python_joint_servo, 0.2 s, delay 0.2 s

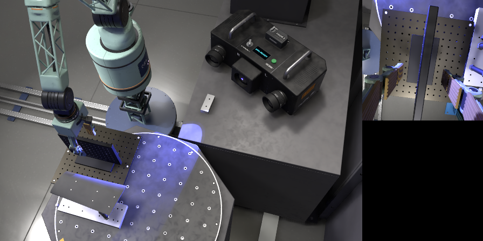R joints 81 25 123 0 32 -81, 122 -601 217, 0 -1 -100, 0 -100 1, 90. Torso joints 211. Camera 825 -1145 1644, -21 45 -87, 95 29 -8
arm.servo_j([1.418, 0.438, 2.141, -0.004, 0.556, -1.415])
arm.gripper.move(0.090)
torso.move(0.211)

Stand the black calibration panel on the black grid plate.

arm.servo_j([1.416, 0.332, 2.062, -0.003, 0.747, -1.414])
